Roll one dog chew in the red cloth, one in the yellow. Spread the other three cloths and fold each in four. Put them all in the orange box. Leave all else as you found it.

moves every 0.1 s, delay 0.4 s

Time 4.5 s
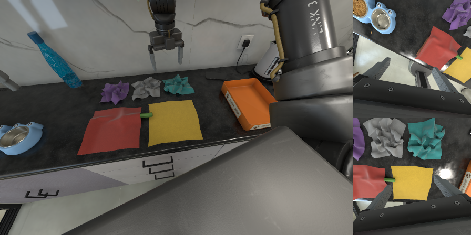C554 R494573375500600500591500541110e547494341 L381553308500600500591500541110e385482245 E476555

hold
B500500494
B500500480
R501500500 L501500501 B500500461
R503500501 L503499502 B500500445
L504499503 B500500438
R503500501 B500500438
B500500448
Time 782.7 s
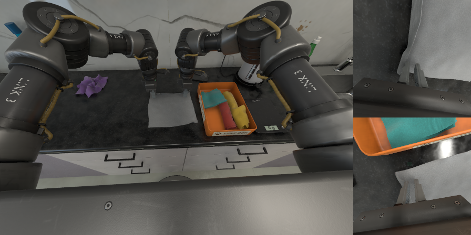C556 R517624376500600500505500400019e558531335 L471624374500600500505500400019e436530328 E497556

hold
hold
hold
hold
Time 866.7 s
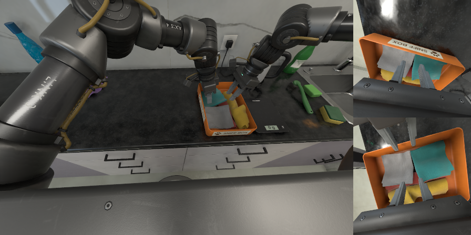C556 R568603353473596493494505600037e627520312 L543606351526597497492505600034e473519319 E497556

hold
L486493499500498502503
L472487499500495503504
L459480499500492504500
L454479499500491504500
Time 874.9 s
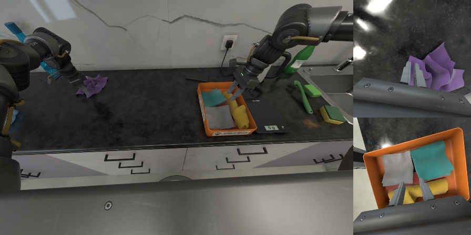C556 R568604353473596493494506600037e627520312 L372626380498600504437496578008e394543319 E497556

hold
hold
L500501500
L500502500
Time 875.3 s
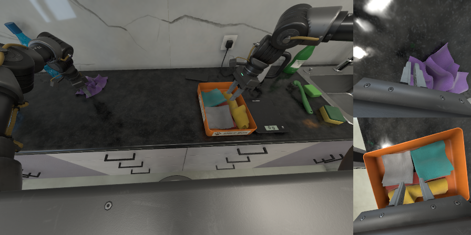C556 R568604353473596493494506600037e627520312 L372629380498600504437496578008e394544319 E497556

L500503500
L500503500
L500504500499500500497
hold
L501504498500499500500
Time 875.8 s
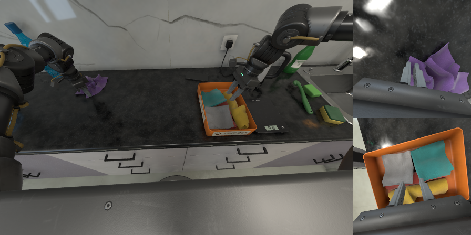C556 R568604353473596493494506600037e627520312 L372629380498600504437496578008e394545319 E497556

L504504495500497500500
L506504492500494500508
L507504489499492499500
L508504488499491499500
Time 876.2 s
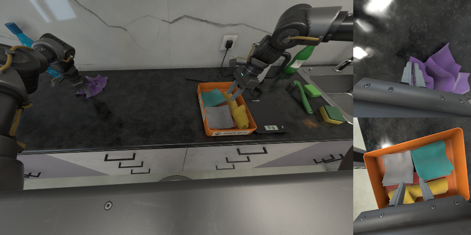C556 R568604353473596493494505600037e626520312 L372629380498600503437496577001e394545320 E497556

L509504487499490499500
L510504487499489499500
L511504486499489499500
L512504486499490499500
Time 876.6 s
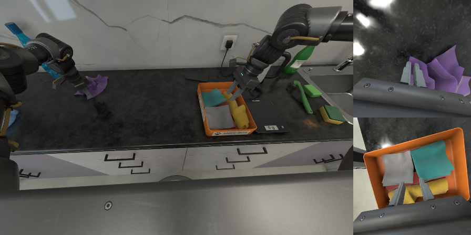C556 R568604353473596493494505600037e627520312 L375629377498600503430497571008e389543316 E497556

L512504486499490499500
L512504487499490499500
L512504488499489499500
L513504489499490499500
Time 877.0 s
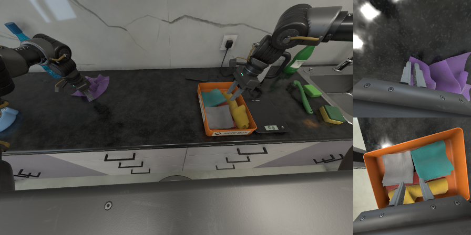C556 R568604353473596493494505600037e627520312 L379629372499600502420498560008e383541312 E497556

L514504490500491500500
L515504490499491500500
L515504490499491500500
L516504491499491499500
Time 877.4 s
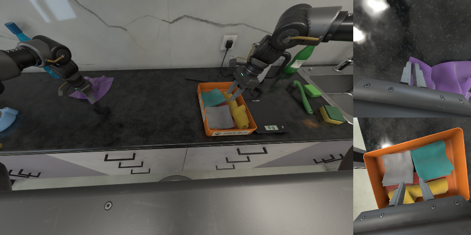C556 R568604353473596493494505600037e627520312 L384629368500600502413499549008e379541309 E497556

L517504492499491499500
L519504492499491499500
L519504492499491500500
L520504492499491500500
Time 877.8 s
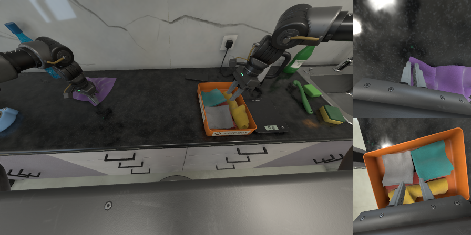C556 R568604353473596493494505600037e627520312 L390629364499600501408499538008e377542307 E497556

L520504492499491500500
L521504493499492500500
L520504493499493500500
L521504494499493499500
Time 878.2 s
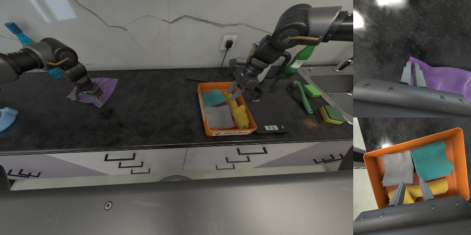C556 R568604353473596493494505600037e627520312 L397629362500600501404499527008e377542307 E497556

L521503494500493499500
L521504494500494500500
L521504494500494500500
L522504494499494500500
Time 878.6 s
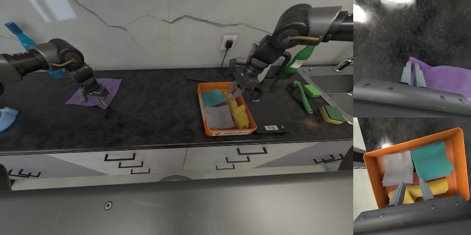C556 R568604353473596493494505600037e627520312 L405629359500600500401500517008e378543308 E497556

L524504494499494500500
L525504494499495500500
L525504494500495499500
L524503495500495499500
